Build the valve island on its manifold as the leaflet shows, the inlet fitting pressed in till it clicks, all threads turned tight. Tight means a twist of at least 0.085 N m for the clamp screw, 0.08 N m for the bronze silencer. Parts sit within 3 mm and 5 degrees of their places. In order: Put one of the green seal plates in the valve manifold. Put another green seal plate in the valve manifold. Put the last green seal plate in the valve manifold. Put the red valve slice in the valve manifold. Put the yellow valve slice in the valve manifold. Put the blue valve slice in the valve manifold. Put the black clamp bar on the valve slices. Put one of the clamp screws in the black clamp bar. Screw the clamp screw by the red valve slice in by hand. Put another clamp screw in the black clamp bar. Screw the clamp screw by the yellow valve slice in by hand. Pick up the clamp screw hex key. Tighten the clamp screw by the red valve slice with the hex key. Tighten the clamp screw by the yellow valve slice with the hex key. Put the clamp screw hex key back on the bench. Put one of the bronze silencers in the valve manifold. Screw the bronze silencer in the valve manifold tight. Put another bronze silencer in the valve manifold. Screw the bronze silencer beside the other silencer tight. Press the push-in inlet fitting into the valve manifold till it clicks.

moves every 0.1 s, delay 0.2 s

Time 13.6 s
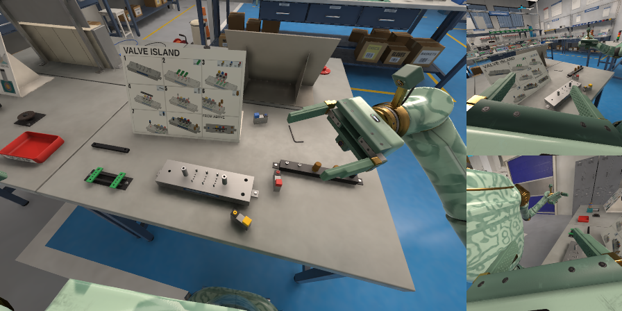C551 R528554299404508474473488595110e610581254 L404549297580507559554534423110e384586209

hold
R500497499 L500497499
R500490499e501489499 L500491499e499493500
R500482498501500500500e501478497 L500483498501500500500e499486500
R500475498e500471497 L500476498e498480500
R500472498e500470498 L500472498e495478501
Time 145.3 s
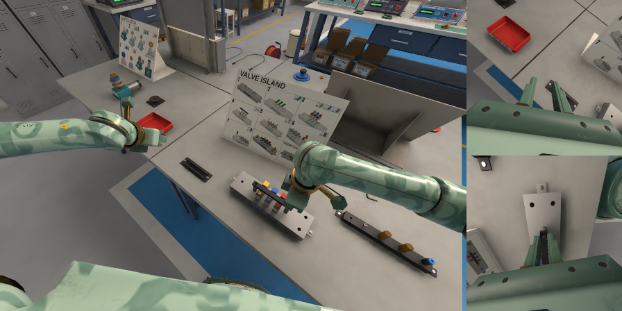C551 R542628302501600500470500404015e607572270 L437606353510576564599499485030e373543282

R500499500501442500500
R500499500501443500500
R500500499500442500500
R500500499500442500500e498507496
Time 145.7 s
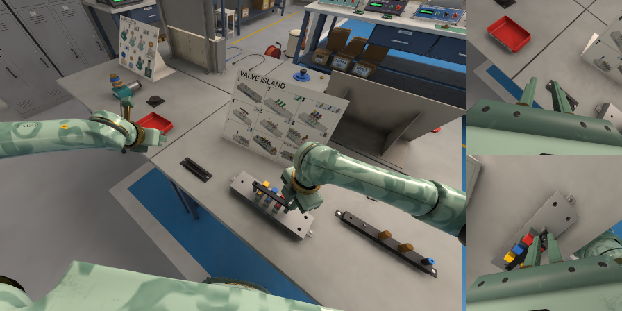C551 R542628302501600500552500415015e606574269 L437606353510576564599499485030e373543282

R500500500500443500500
R500500500500442500500
R500499500500442500500
R500500499500442500500e499507496
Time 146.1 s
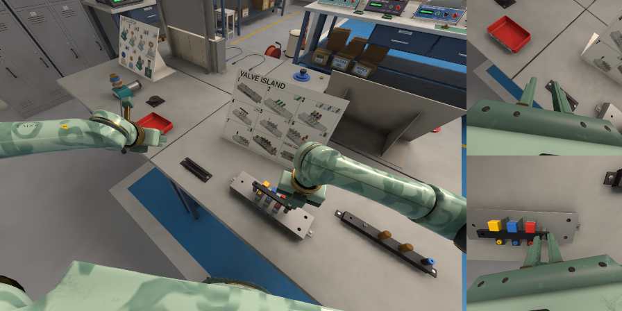C551 R542628303501600500598499481015e605576268 L437606353510576564599499485030e373543282

R500500499500442501500
R500500500500441501500
R500500500501443500500
R500500500501442500500e497507496
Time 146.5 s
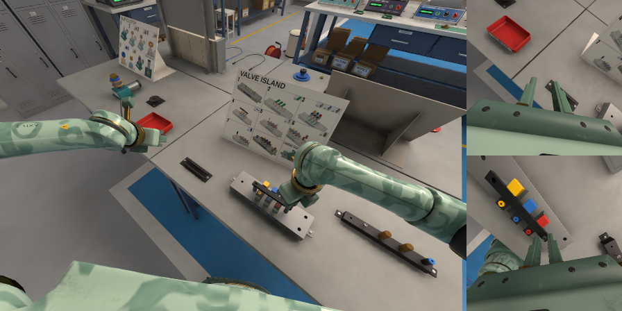C551 R542628302500600500579500561015e605579267 L437606353510576564599499485030e373543282

R500501499500444500500
R500503499500450500500
R500504500500460500500
R500503500500477500500
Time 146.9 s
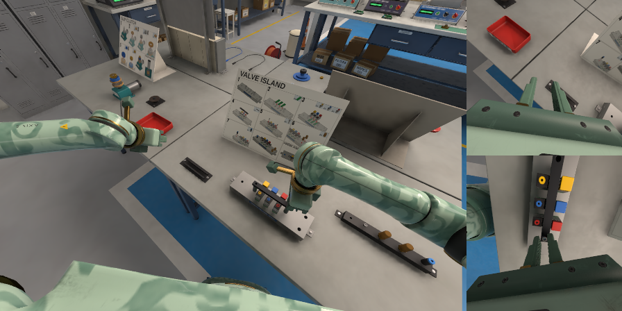C551 R542629302501600500512500599015e604581265 L437606353510576564599499485030e373543282

R500501499500492500486
hold
hold
hold
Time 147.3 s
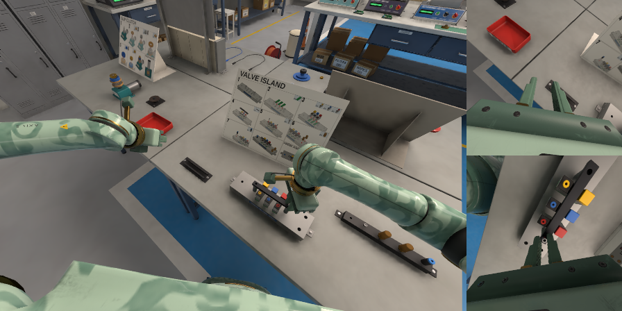C551 R542629302501600500492500600009e603582265 L437606353510576564599499485030e373543281

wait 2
R500499499500523500500
R500499499500547500500e501498501
R500500499500558500500
R500500499500558500500
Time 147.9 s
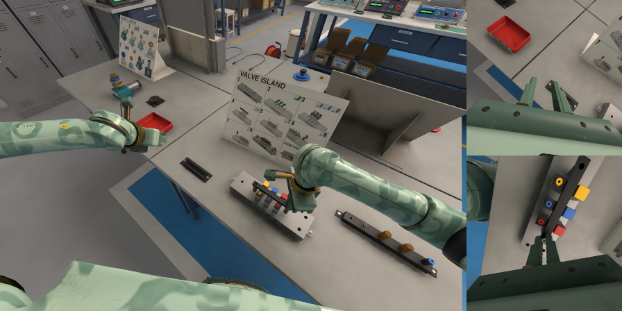C551 R542629302501600500523500597009e604581265 L437606353510576564599499485030e373543281

R500500499500557500500
R500500499500558500500e502497502
R500500499500558500500
R500500499500559500500
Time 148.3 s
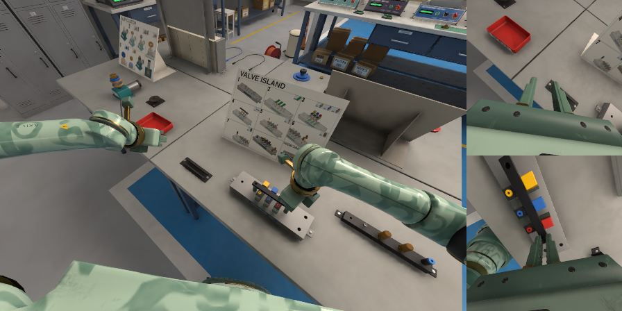C551 R542629302501600500588499548009e605579266 L437606353510576564599499485030e373543281

R500500499500558500500
R500500499499558500500e501497501
R500500499499558500500
R500500499500558500500
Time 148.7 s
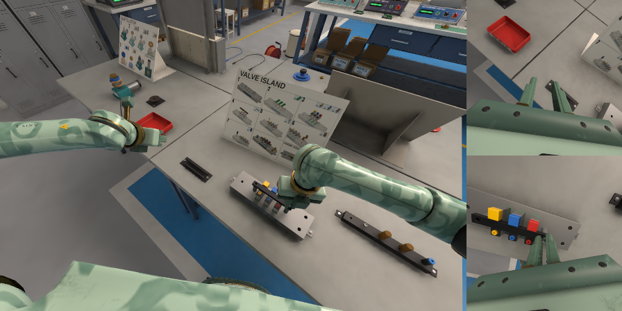C551 R542629302501600500594499466009e605578267 L437606353510576564599499485030e373543281

R500500499500558500500
R500500499500557500500e501497502
R500500499500558500500
R500500499500558500500
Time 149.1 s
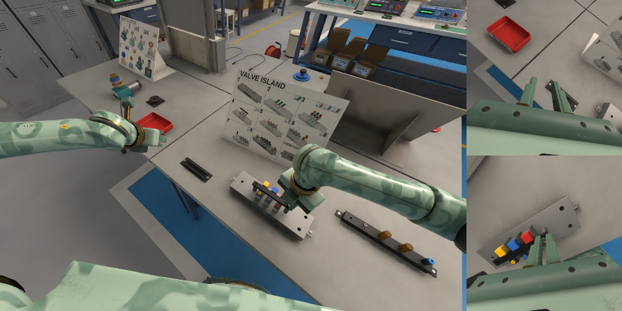C551 R542630302501600501528500404009e606576268 L437606353510576564599499485030e373543281

R500500499499557500500
R500500499499557501500e501498501
R500500499500559501500
R500500499500559500500
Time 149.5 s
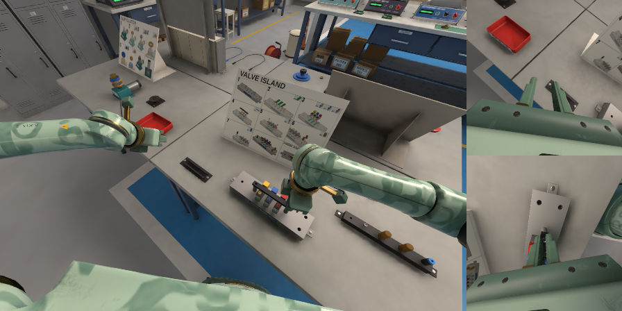C551 R542630302501600500457500410009e606574269 L437606353510576564599499485030e373543281

R500500499500558500500
R500500499499558500500e500498501
R500500499499558500500
R500500499500558500500
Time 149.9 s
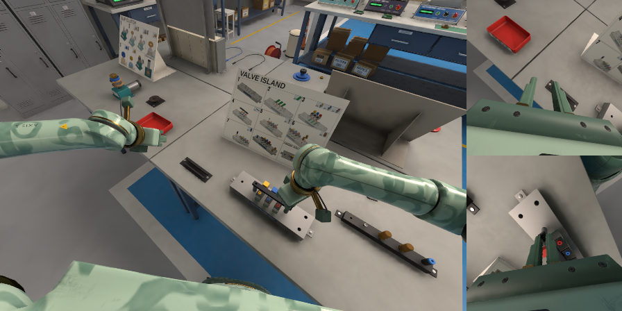C551 R542630302501600500404501472009e607572270 L437606353510576564599499485030e373543281

R500500499500558500500
R500500499500557500500
R500500499500550500500e500499500
R500500499500540500500
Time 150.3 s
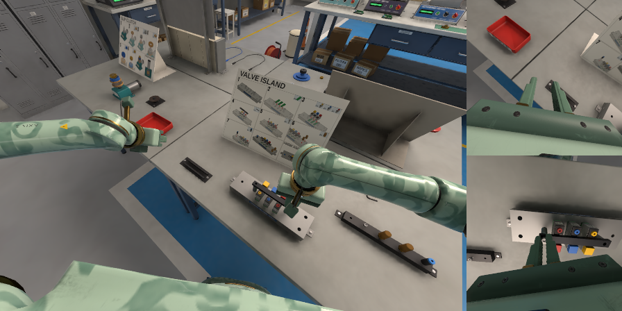C551 R542630302501600500420501561009e607570271 L437606353510576564599499485030e373543281

R500500499500523500500
R500500499500508500510
R500500499500501500506
hold
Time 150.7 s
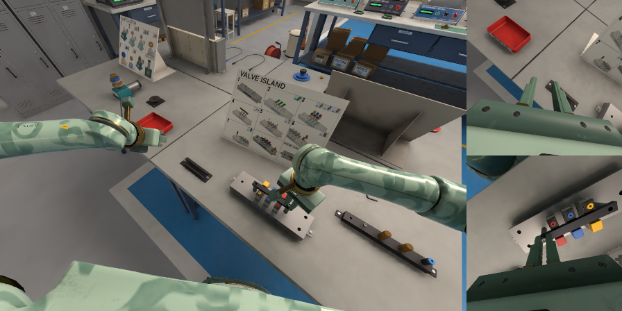C551 R542630302501600500441501580017e607571271 L437606353510576564599499485030e373543282

R500499500
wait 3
R500497500500476500500
R500494500500453500500
R500495500500443500500
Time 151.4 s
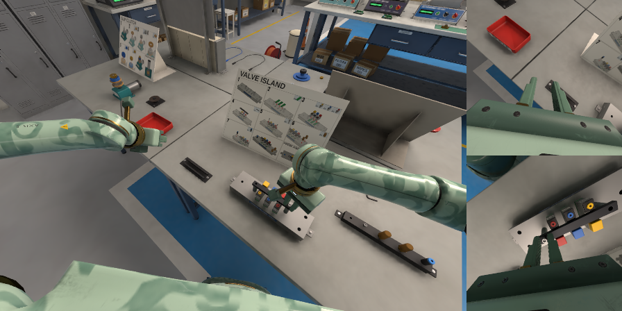C551 R542630302501600500431501573015e607570271 L437606353510576564599499485030e373543282

R500498500500442500500e499506497
R500500499500442500500
R500500499500442500500
R500499500500442500500
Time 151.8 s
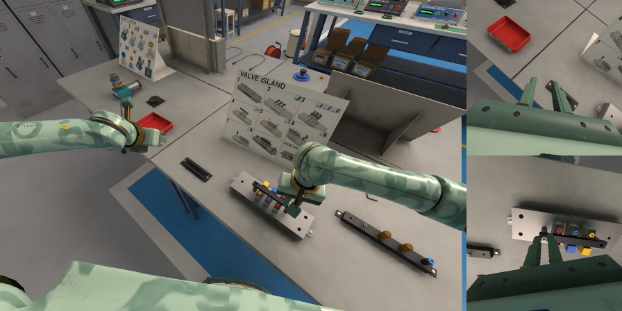C551 R542628302501600500400501498015e607572270 L437606353510576564599499485030e373543282

R500499500500442500500
R500500500500442500500e499507497
R500500500500442500500
R500500499500442500500
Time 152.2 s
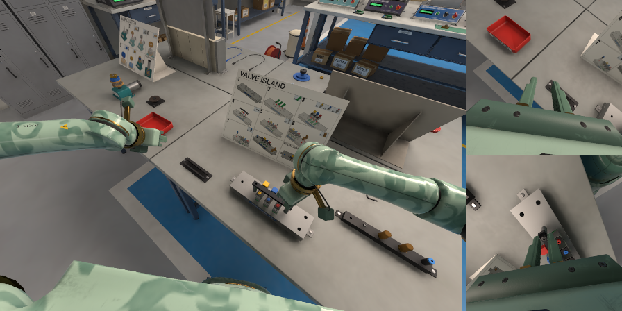C551 R542628302501600500435501424015e606573269 L437606353510576564599499485030e373543282

R500499500501442500500
R500500500501442500500
R500500499500442500500e498507496
R500500499500443500500
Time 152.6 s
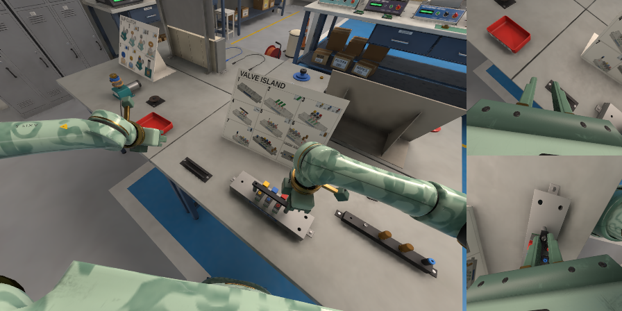C551 R542628303501600500513500401015e606575269 L437606353510576564599499485030e373543282

R500500500500442500500
R500500500500442500500
R500499500500442500500
R500499499501442500500e498507496
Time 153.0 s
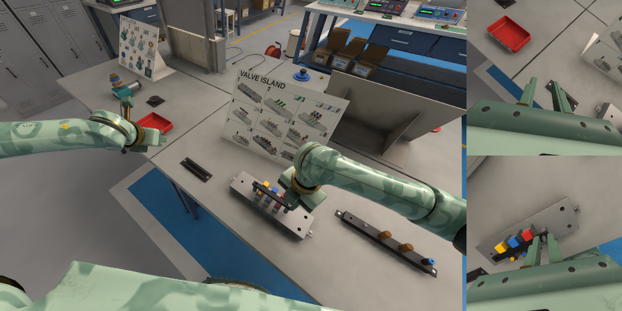C551 R542628302501600500582499443015e605577268 L437606353510576564599499485030e373543282

R500500499501442500500
R500500499500442500500
R501500500500442500500
R500500500500441500500e497507495
